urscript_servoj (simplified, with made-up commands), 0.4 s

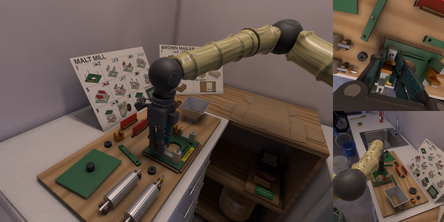R joints 112 34 68 103 -74 -78 -115, 733 -80 985, 0 -1 -100, -3 -100 1, 23. Torso joints 612. Base. Camera 519 312 1363, 40 -77 -50, -86 -50 9
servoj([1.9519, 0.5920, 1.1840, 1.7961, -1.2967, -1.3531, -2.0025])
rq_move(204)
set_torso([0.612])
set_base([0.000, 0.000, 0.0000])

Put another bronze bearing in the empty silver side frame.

servoj([1.9495, 0.5933, 1.1818, 1.7973, -1.2979, -1.3488, -2.0032])
rq_move(156)
set_base([0.000, 0.000, 0.0003])
